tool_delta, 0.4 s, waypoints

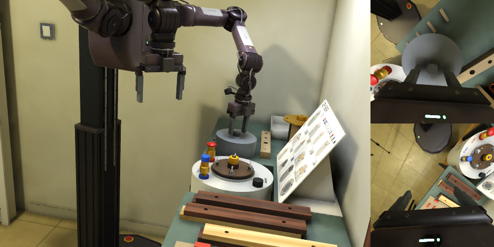R -53 271 1045, 0 100 -1, 88 1 48, 110. L 249 512 1494, -5 100 1, 83 4 55, 60. Base. Camera 1430, 2 31 95, 100 -6 0

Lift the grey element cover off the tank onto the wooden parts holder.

R500500500500500500500 L500499507500500500500 B500501500
